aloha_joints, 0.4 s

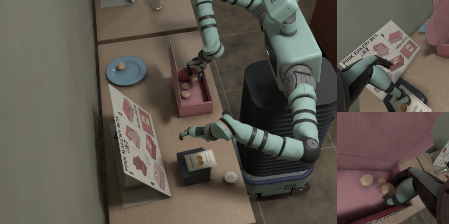R joints 124 39 -103 118 -126 95 -59, 444 -36 87, -1 19 -98, 73 -67 -14, 34, tips 12 14 105, 18 61 106, 3 59 105. L joints 30 91 -3 106 119 -70 32, 506 366 181, 4 -23 -97, -96 26 -10, 81, tips 13 10 103, 18 -89 104, 3 -90 105. Torso joints 203. Base. Camera 643 1239 1496, -3 -61 -79, -99 12 -6
[0.516, 1.585, -0.053, 1.844, 2.071, -1.227, 0.558, 1.00, 0.013, 0.010, 0.103, 0.018, -0.089, 0.104, 0.003, -0.090, 0.105, 2.157, 0.683, -1.797, 2.052, -2.204, 1.657, -1.038, 0.42, 0.012, 0.014, 0.105, 0.018, 0.061, 0.106, 0.003, 0.059, 0.105, 0.203, 0.000, 0.000, 0.000]

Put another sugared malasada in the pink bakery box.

[0.515, 1.586, -0.052, 1.845, 2.072, -1.227, 0.558, 1.00, 0.013, 0.010, 0.103, 0.018, -0.089, 0.104, 0.003, -0.089, 0.105, 2.064, 0.569, -1.837, 2.016, -2.283, 1.633, -0.918, 0.38, 0.013, 0.016, 0.104, 0.018, 0.060, 0.105, 0.003, 0.059, 0.105, 0.203, 0.000, 0.000, 0.000]
